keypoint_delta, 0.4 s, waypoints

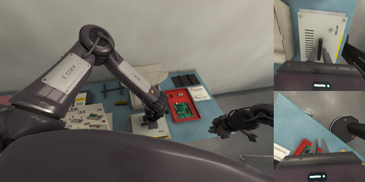R 435 612 112, -1 100 0, -63 -1 -77, 12. L 77 635 161, 1 100 1, 16 1 -99, 24. Base. Head 10 58. Camera 743, 0 85 53, 100 0 0

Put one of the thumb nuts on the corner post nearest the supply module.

R500500500500500500500500500 L458460549500499498500500498 B500500500 E500500
